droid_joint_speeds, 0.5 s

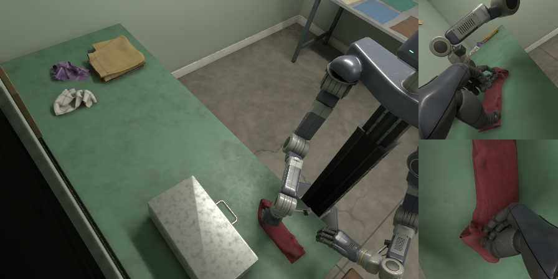R joints -21 43 -18 52 10 -103 -13, 438 -17 833, -49 -56 -67, 44 50 -74, 0, tips 16 42 123, 21 57 125, 4 55 124, -12 51 122, -28 54 109. L joints 87 23 -69 92 86 -99 -83, 375 203 912, 8 -43 -90, -17 88 -44, 45, tips 15 -17 124, 21 -77 125, 4 -77 125, -13 -77 121, -28 -79 109. Torso joints 637. Base. Camera 1059 201 2041, -39 -45 -80, -83 55 10

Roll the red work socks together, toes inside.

[0.01, -0.02, 0.00, 0.07, 0.00, -0.04, 0.00, 0.78, -0.003, -0.035, 0.008, 0.001, 0.023, 0.004, 0.000, 0.018, 0.003, 0.000, 0.022, 0.000, 0.001, 0.019, 0.000, 0.00, 0.00, 0.00, 0.00, 0.00, 0.00, 0.00, 0.53, 0.000, 0.000, 0.000, 0.000, 0.000, 0.000, 0.000, 0.000, 0.000, 0.000, 0.000, 0.000, 0.000, 0.000, 0.000, 0.000, 0.000, 0.000, 0.000]
